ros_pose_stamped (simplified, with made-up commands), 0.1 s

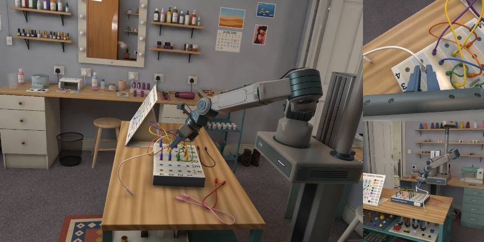R 585 2 949, 49 -30 -82, -53 -85 -1, 11. Base. Camera 774 1093 1393, -18 -94 -29, -98 16 9
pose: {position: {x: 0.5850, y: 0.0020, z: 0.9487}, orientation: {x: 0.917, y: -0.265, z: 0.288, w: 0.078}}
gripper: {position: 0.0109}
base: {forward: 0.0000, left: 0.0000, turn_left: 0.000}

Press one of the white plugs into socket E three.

pose: {position: {x: 0.5831, y: -0.0012, z: 0.9277}, orientation: {x: 0.916, y: -0.269, z: 0.287, w: 0.079}}
gripper: {position: 0.0005}
